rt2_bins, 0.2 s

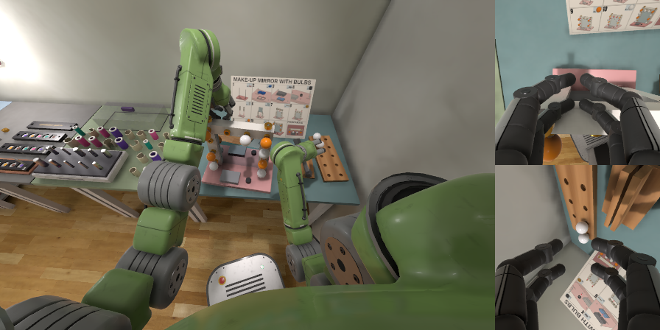R 458 -395 942, 40 -73 -55, 29 67 -68, 34, tips 18 -25 146, 18 25 147, -18 25 147, -18 -25 147. L 623 -69 1070, 31 -15 -94, -43 -90 0, 4, tips 19 10 146, 18 -10 146, -18 -11 147, -18 10 147. Base. Camera 103 -21 1467, 55 -15 -82, -27 -96 0

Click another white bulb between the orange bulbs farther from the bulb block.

0 155 93 129 160 115 108 187 128 128 128 128 128 128 128 128 128 128 128 128 128 128 128 128 128 128 246 128 128 128 128 128 128 128 128 128 128 129 128 128 128 128
